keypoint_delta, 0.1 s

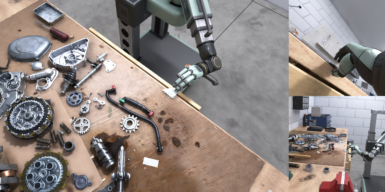R 156 729 428, -78 32 -53, -21 -94 -25, 36, tips 15 21 124, 24 72 125, 6 71 125, -10 40 66. Camera 1535, 2 88 47, 100 -3 0

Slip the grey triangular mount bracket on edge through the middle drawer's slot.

R491501493497493498500505501t500502500i500496500m500497500r500500500
